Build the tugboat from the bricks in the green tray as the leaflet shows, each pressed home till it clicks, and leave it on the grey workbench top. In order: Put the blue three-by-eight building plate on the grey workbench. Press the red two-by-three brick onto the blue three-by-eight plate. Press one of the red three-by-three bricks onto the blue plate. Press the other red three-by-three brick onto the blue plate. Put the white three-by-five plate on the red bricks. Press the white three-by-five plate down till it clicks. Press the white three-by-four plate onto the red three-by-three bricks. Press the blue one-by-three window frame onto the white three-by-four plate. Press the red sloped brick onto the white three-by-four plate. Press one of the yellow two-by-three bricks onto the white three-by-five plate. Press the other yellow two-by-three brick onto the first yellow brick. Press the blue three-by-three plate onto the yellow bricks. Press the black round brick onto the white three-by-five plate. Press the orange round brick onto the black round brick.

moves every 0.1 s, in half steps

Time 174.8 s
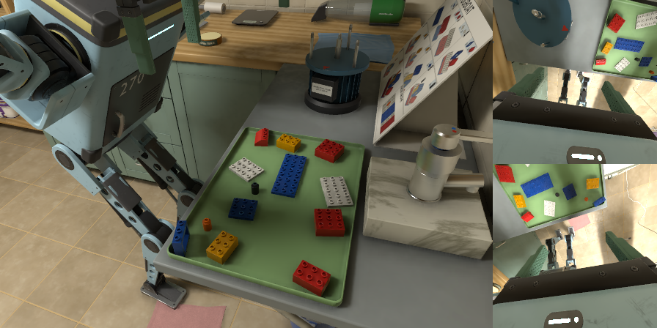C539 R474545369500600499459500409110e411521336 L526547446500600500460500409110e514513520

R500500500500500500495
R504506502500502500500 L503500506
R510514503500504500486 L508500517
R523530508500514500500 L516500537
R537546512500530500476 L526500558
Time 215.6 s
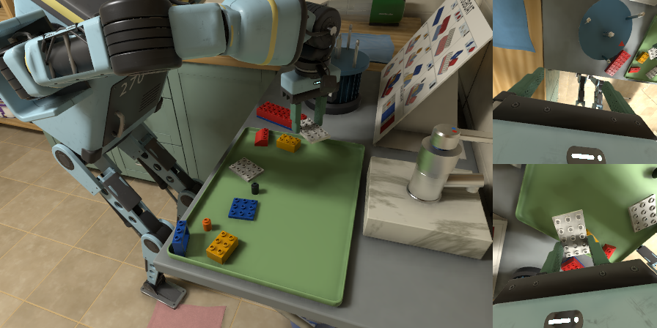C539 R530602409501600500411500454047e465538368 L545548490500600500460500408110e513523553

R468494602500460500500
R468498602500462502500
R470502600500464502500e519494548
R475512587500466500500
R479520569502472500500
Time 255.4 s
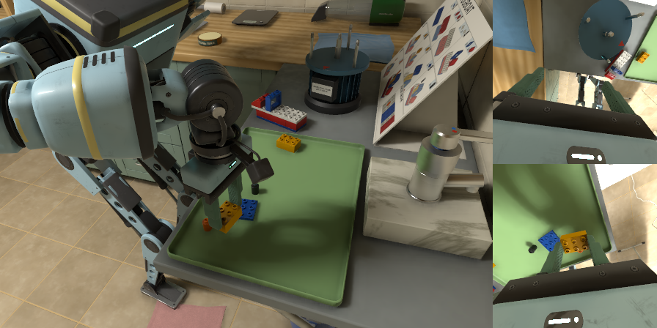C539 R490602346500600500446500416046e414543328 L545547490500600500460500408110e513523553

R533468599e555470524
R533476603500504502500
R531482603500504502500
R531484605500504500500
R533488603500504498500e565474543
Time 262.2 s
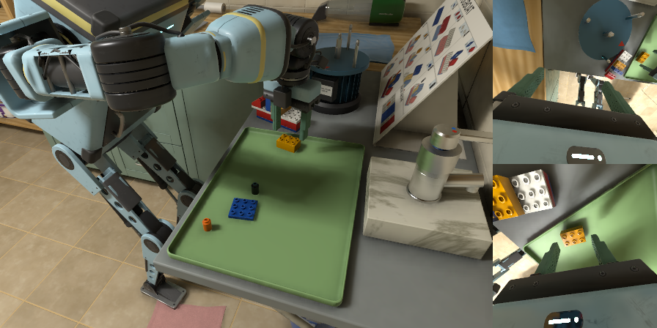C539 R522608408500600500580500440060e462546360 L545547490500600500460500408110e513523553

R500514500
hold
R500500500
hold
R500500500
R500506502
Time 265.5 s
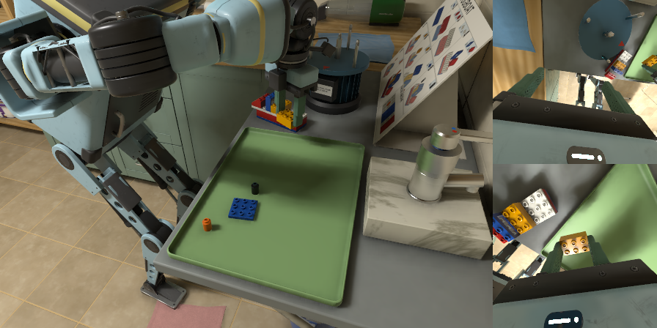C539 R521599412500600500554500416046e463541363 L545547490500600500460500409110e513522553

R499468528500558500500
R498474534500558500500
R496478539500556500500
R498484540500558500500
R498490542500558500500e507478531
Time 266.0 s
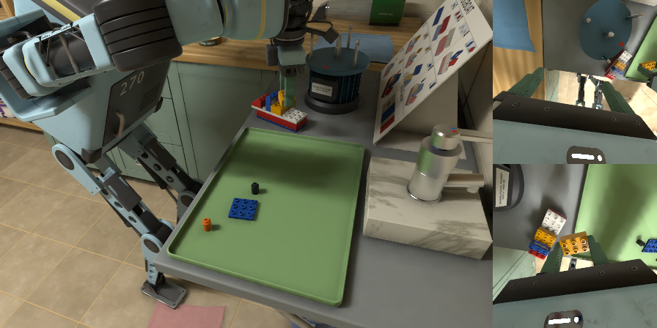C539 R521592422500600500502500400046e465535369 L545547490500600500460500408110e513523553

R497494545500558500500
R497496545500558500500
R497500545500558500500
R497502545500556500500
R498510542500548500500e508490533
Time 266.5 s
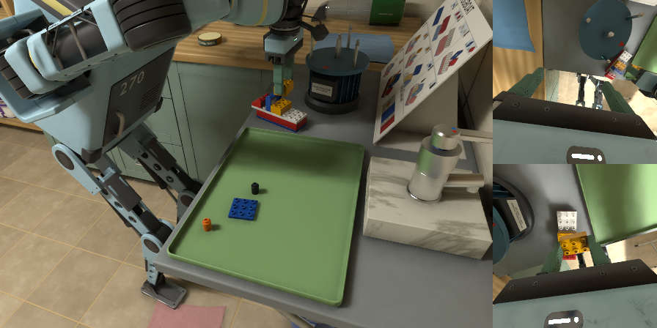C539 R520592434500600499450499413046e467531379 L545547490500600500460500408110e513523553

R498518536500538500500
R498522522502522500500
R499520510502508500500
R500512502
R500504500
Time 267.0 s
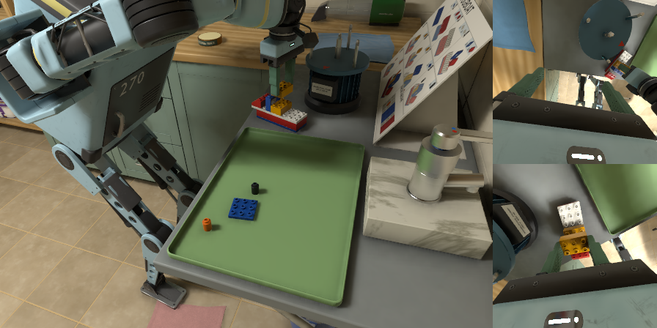C539 R520596439500600500435500424046e469532382 L545547490500600500460500408110e513523553

hold
hold
R500512500500502498500
R498522500
R498526500
R498524502498502500500
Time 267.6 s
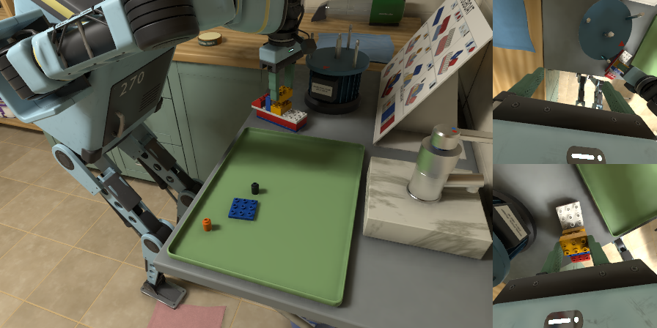C539 R520600439501600500434501425046e469533382 L545547490500600500460500408110e513523553

R498518502
R498512502
R500510500
R500512498
R500516498
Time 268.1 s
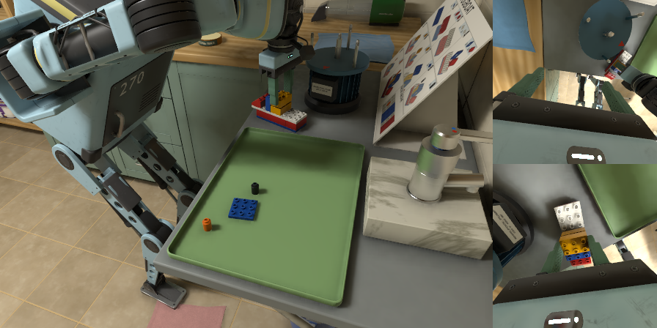C539 R519603440501600500434500425046e470535382 L545547490500600500460500408110e513523553

R500520498
R500524498
R500522498
R500522498
hold
hold
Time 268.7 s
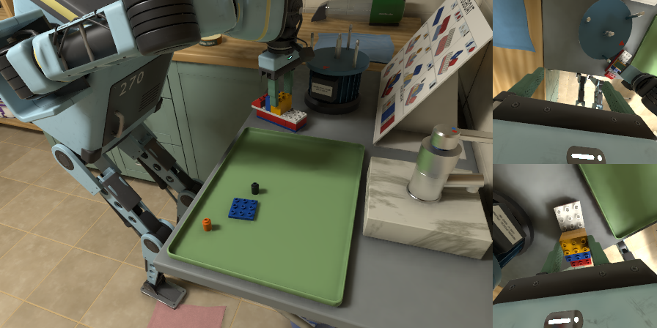C539 R519604440502600500434501425046e470535382 L545547490501600500460500408110e513523553

R500512498e500498504
R500504498498500502514e498492504
R500502498
hold
R500498500
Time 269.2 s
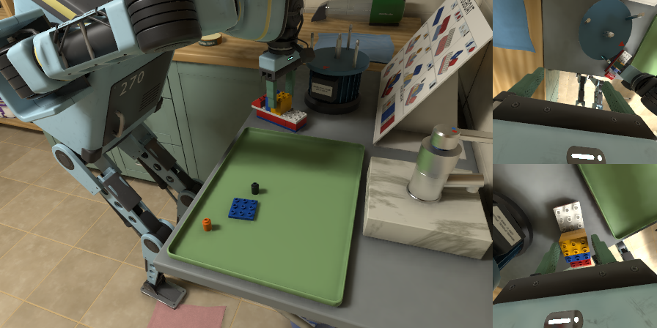C539 R519604440501600500434500425060e470534382 L545548490500600500460500408110e513522553

hold
hold
hold
R500490500
R500478500
R499466494
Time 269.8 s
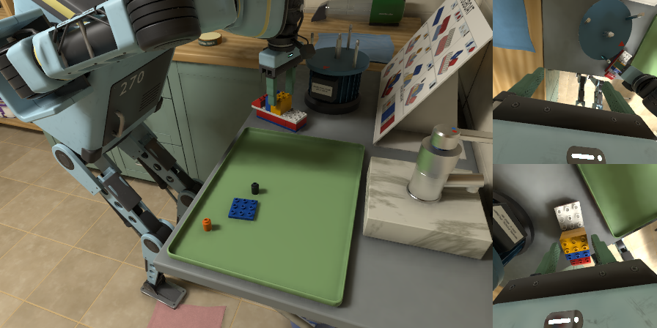C539 R519602440501600499434500425060e470533383 L545547490500600500460500408110e513522553

R497458486500498500500
R488464461500494500500
R481478436500490500500
R475492416500486500500e462492428
R472502406500484500497e458496424
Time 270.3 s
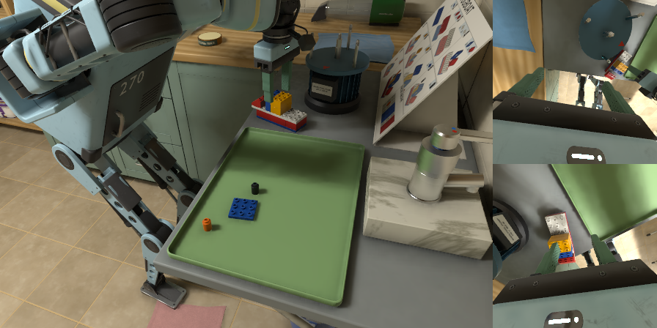C539 R516594427501600499439500421060e463530371 L545548490500600500460500408110e513523553

R472508402500484502500e453506420
R472512402500484502500e452510425
R472516402500484502500e450514429
R472514402500484500500e447518431
R472516402500484500500e443516438
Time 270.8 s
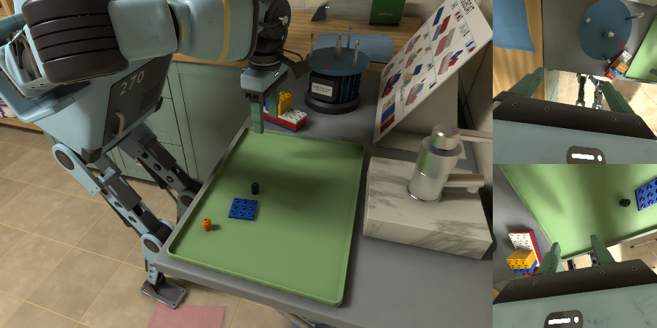C539 R508597400501600500452500412057e449533350 L545547490500600500460500408110e513522553

R472516402500482502500
R474514402500482502500
R472518402498484500500
R472522404498484500500e441518458
R474524408500484500500
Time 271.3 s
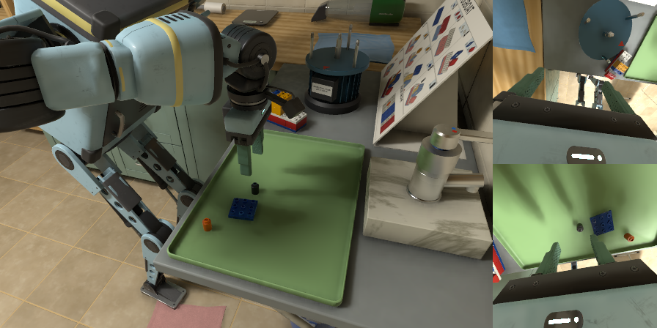C539 R500602376501600500466500406057e433538336 L545547490500600500460500408110e513523553

R480526422500484500500
R481532438500486500500
R488528463500490500500
R494522485498494500500
R500512496498496500500
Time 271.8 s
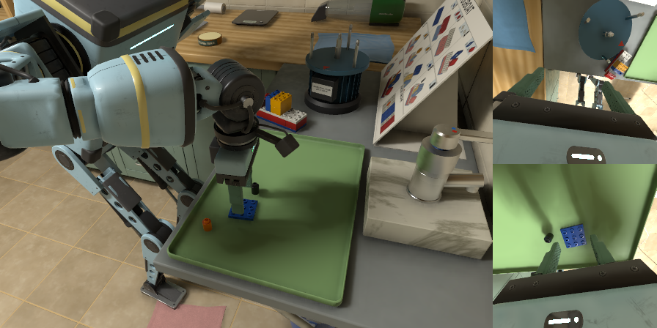C539 R495609359500600500478500402057e425544331 L545547490500600500460500408110e513523553

hold
hold
hold
R500506502
R500514502
R500524504
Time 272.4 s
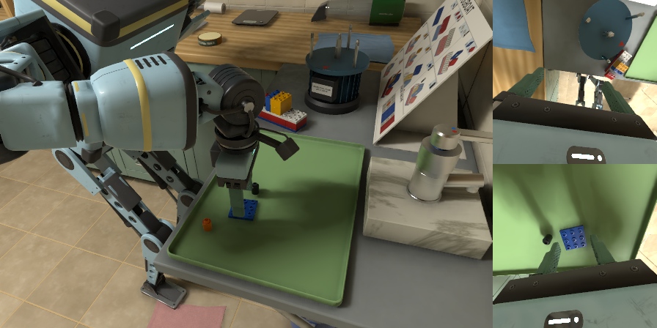C539 R495611359500600500479500402057e425545331 L545547490500600500460500408110e513523553

R500530504
R500526502e506506501
R500516500e500500500
R500506500
hold
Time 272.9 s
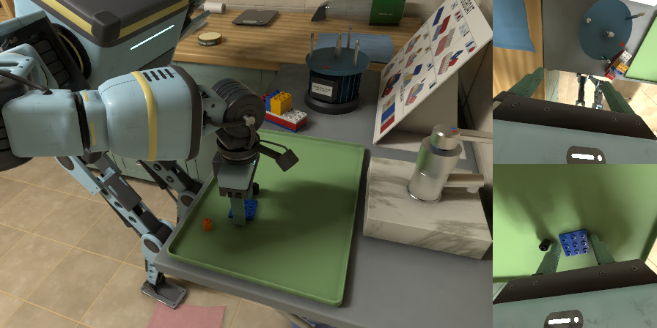C539 R496617360500600500479500402057e426547331 L545548490500600500460500408110e513523553

R500500500500500500460
R500500500500500500460
R500500500500500500460
R500500500500500500490
R500500500500500500490
R500500500500500500490
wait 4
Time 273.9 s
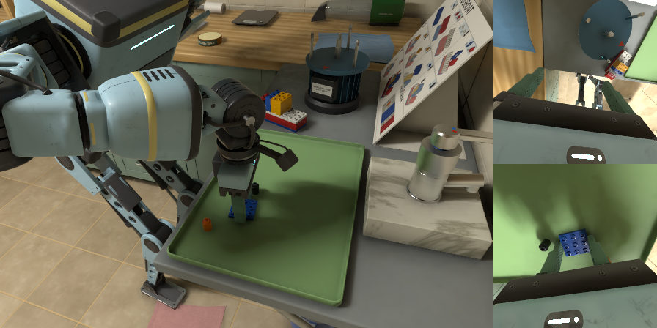C539 R496617360500600500479500402047e426547331 L545547490500600500460500408110e513523553

R500490500
R500476500
R500458502
R503444510
R510440533500506502500
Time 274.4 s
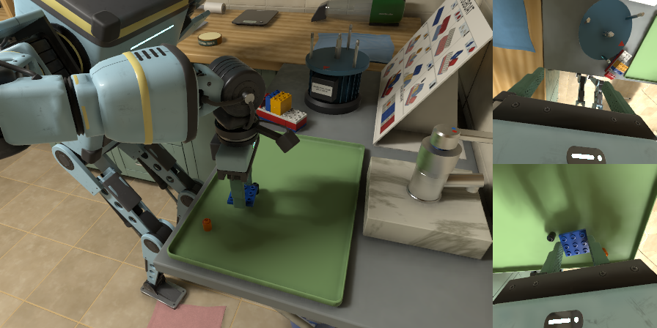C539 R496607361500600500478500402047e425544331 L545547490500600500460500408110e513523553

R516446561500510502500e533462525
R522456580500514500500
R526466592500516500500
R524474598500518500500
R527478600500518500500e558472550
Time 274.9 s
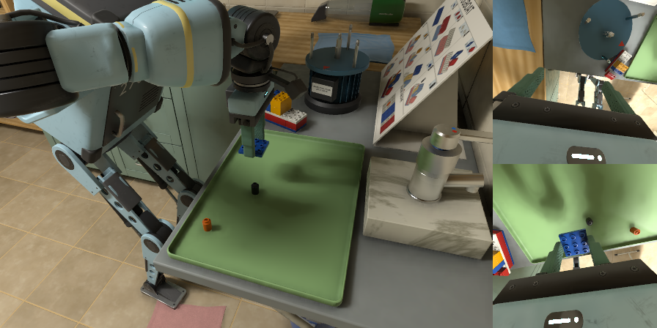C539 R502596385500600499464499407047e438535340 L545548490500600500460500408110e513522553

R527484600502518500500e558472556
R529486600500518500500
R529486600500518500500
R527488600500518500500
R527488600500518498500e548482571
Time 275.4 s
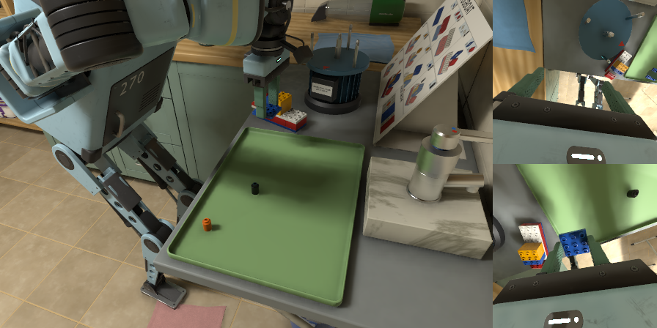C539 R509593410499600499450499413047e454530357 L545547490500600500460500408110e513522553

R527490600500518498500e546484578
R527494600502518500500e545492580
R526500598502516500500e541498580
R523508584500514498500
R519516566500512498500
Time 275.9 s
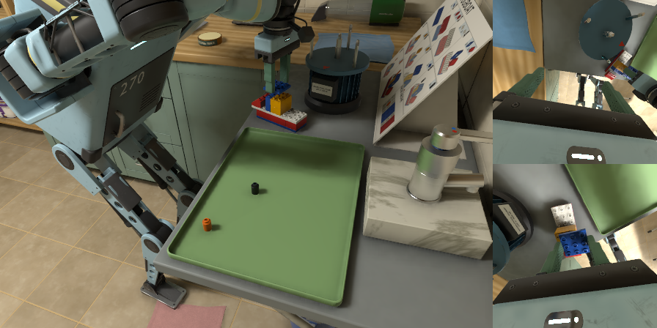C539 R517593438500600499436499423047e466528379 L545548490500600500460500408110e513523553

R510522539
R503522514
R500514502
hold
R500500500500502500500
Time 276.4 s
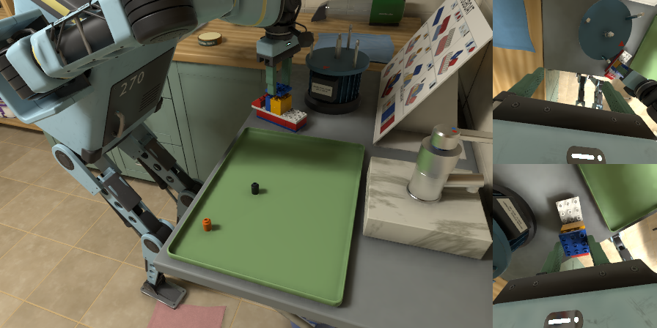C539 R518596441500600500435500424047e469531383 L545547490500600500460500408110e513523553

hold
R500500498500500500500
R500502498
R500506500
R502512500
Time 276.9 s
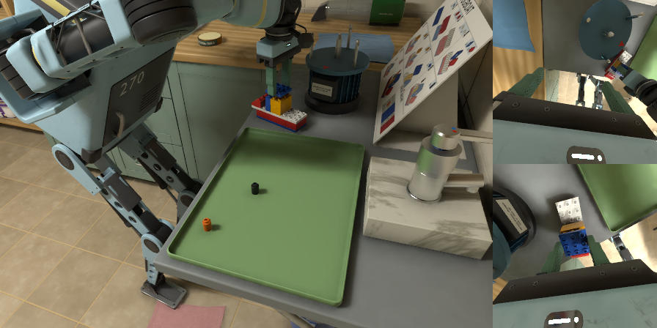C539 R518597441500600500434500425047e469531383 L545547490500600500460500408110e513523553

R500514500
R500512500
R500510500
R500510500
R500514500
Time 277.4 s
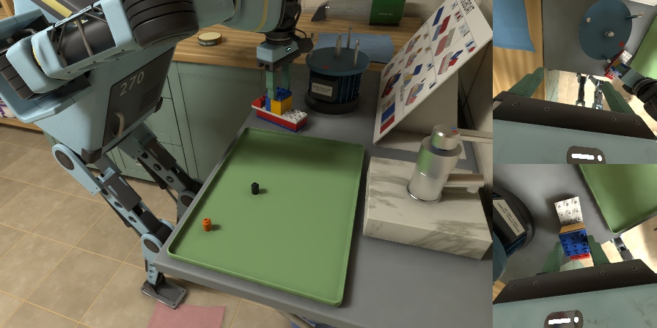C539 R518599441501600500434500425047e469532383 L545547490500600500460500408110e513523553

R500518500500500502500
R500522500
R500526500
R500530500
R500530500
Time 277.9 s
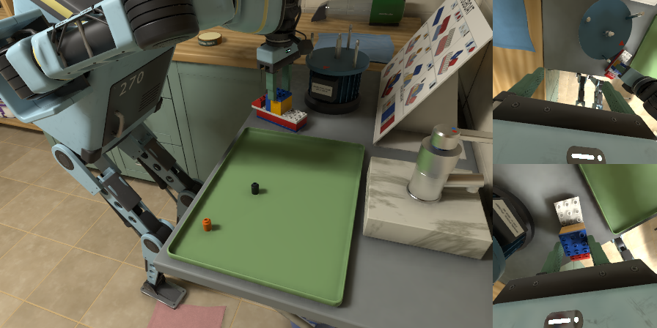C539 R518600441500600500434500425047e470533383 L544547490501600500460500408110e513523553

hold
hold
R500514500e500498504
R500504500500500502513
R500502500
hold
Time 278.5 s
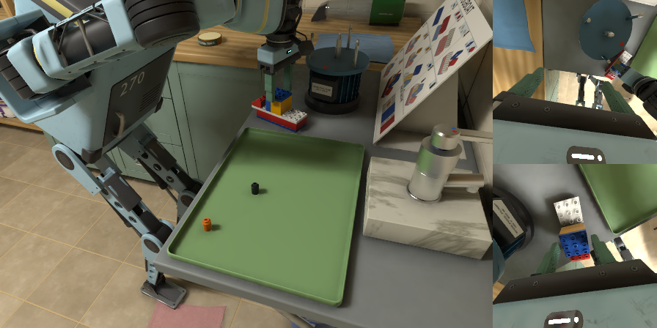C539 R518600441500600500434500425060e469532383 L545548490500600500460500408110e513523553

hold
hold
hold
hold
R500488500
R500476496500500500495
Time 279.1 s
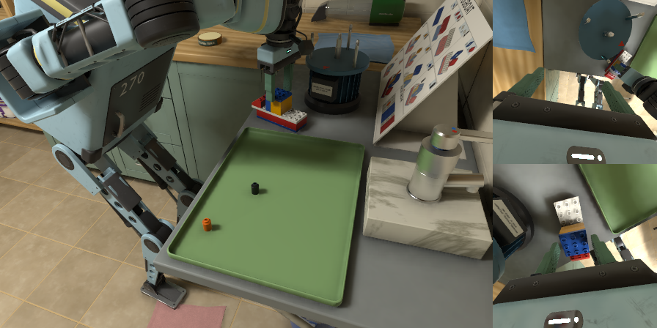C539 R518599441500600500434500425060e469532383 L545547490500600500460500408110e513523553

R496466482
R490466463500500500489
R485478435
R480494410500500500494e464492427
R477508396500498500500e455496418
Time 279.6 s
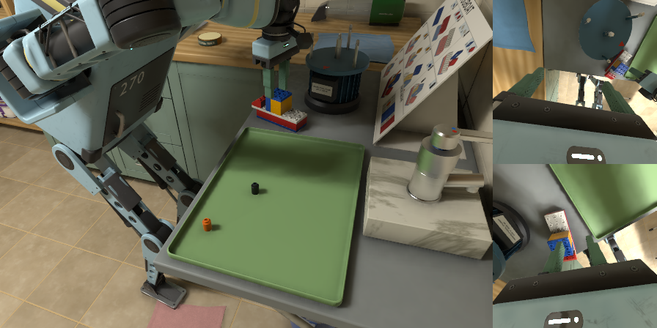C539 R515593427500600500434500425041e463528371 L545547490500600500460500408110e513523553

R475514394500498500493e453504420
R475518396e452512423
R475520396500500500494e450514429
R475520396e447518431
R475522394e445518437
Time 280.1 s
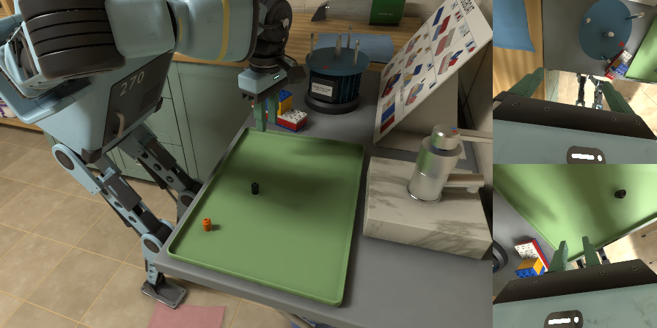C539 R508598399501600500435501424028e449531350 L545547490500600500460500408110e513523553

R477524396e446522443
R477528400498498500500e449522451
R479534412e455526458
R485534429e462522468
R489532457
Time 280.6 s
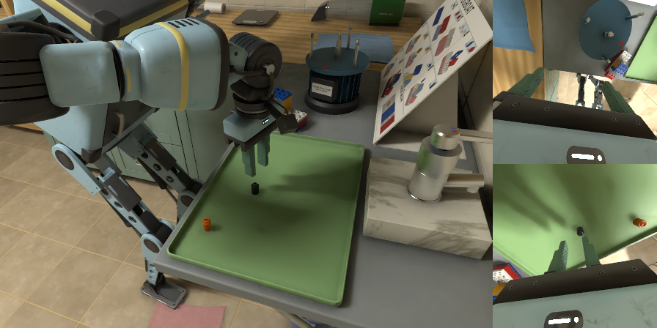C539 R502606374500600500435500424028e435538338 L545547490500600500460500408110e513523553

R496524480
R499514494
hold
hold
hold
R500506502
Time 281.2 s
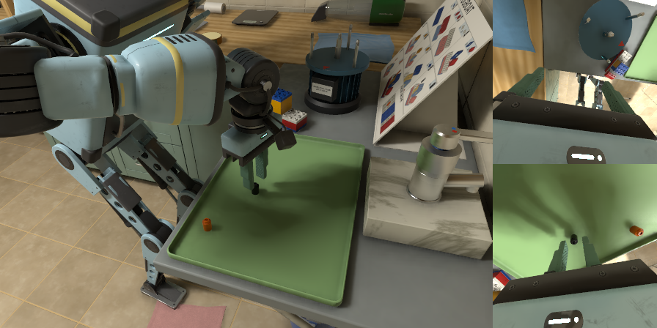C539 R501609371500600500435500424028e434540336 L545547490500600500460500408110e513523553

R500512504
R498522504
R498526502
R500522502
R500514502
